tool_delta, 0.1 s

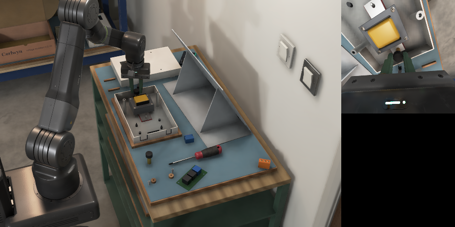R -127 1289 1599, 0 100 0, -100 0 4, 23. Base. Camera 1370, 1 66 75, 100 -1 0

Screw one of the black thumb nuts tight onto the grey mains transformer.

R500499501500500513477 B500500500
